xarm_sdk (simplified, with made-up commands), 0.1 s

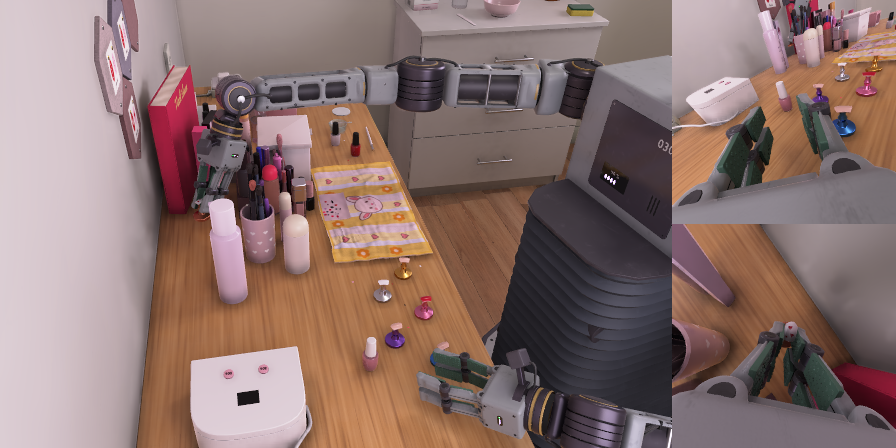R 864 -366 814, 40 23 -89, 48 -87 -1, 12. L 610 179 777, 56 -80 -23, -82 -57 0, 44. Camera 970 671 1520, -28 -75 -60, -94 35 1
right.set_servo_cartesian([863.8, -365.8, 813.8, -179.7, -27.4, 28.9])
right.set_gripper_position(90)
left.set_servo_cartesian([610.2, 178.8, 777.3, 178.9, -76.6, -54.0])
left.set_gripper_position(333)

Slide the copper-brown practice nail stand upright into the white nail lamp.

right.set_servo_cartesian([863.8, -368.8, 866.1, -179.6, -27.5, 28.8])
right.set_gripper_position(66)
left.set_servo_cartesian([610.4, 179.0, 777.0, 178.9, -76.6, -53.9])
